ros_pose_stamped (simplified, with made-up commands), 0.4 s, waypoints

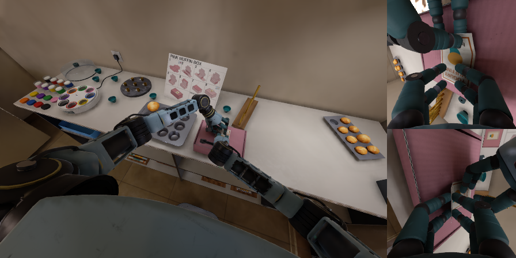R 475 -9 114, 67 -1 -74, 74 -1 67, 0, tips 18 -6 131, 19 7 130, -19 7 131, -19 -6 131. L 548 -3 108, 1 -60 -80, 1 80 -60, 14, tips 19 14 130, 19 -17 131, -19 -17 131, -19 14 130. Base. Head 18 55. Camera 121 24 694, 54 18 -82, 31 -95 0
right_pose: {position: {x: 0.4754, y: -0.0090, z: 0.1139}, orientation: {x: 0.664, y: 0.656, z: 0.251, w: 0.256}}
right_gripper: {position: 0.0000}
right_thumb: {thumb_x: 0.0183, thumb_y: -0.0060, thumb_z: 0.1305}
right_index: {index_x: 0.0186, index_y: 0.0071, index_z: 0.1304}
right_middle: {middle_x: -0.0186, middle_y: 0.0066, middle_z: 0.1315}
right_ring: {ring_x: -0.0186, ring_y: -0.0057, ring_z: 0.1314}
left_pose: {position: {x: 0.5485, y: -0.0033, z: 0.1082}, orientation: {x: 0.001, y: 0.949, z: -0.316, w: 0.007}}
left_gripper: {position: 0.0141}
left_thumb: {thumb_x: 0.0188, thumb_y: 0.0135, thumb_z: 0.1297}
left_index: {index_x: 0.0186, index_y: -0.0167, index_z: 0.1312}
left_middle: {middle_x: -0.0186, middle_y: -0.0169, middle_z: 0.1311}
left_ring: {ring_x: -0.0186, ring_y: 0.0139, ring_z: 0.1299}
base: {forward: 0.0000, left: 0.0000, turn_left: 0.000}
head: {pan: 0.315, tilt: 0.959}

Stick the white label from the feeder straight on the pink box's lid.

right_pose: {position: {x: 0.4771, y: -0.0089, z: 0.1172}, orientation: {x: 0.663, y: 0.654, z: 0.257, w: 0.259}}
right_gripper: {position: 0.0017}
right_thumb: {thumb_x: 0.0183, thumb_y: -0.0093, thumb_z: 0.1306}
right_index: {index_x: 0.0186, index_y: 0.0103, index_z: 0.1303}
right_middle: {middle_x: -0.0186, middle_y: 0.0098, middle_z: 0.1315}
right_ring: {ring_x: -0.0186, ring_y: -0.0090, ring_z: 0.1315}
left_pose: {position: {x: 0.5481, y: -0.0044, z: 0.1036}, orientation: {x: 0.000, y: 0.950, z: -0.314, w: 0.011}}
left_gripper: {position: 0.0250}
left_thumb: {thumb_x: 0.0182, thumb_y: 0.0246, thumb_z: 0.1329}
left_index: {index_x: 0.0186, index_y: -0.0171, index_z: 0.1313}
left_middle: {middle_x: -0.0186, middle_y: -0.0172, middle_z: 0.1317}
left_ring: {ring_x: -0.0186, ring_y: 0.0237, ring_z: 0.1332}
base: {forward: -0.0001, left: -0.0004, turn_left: 0.000}
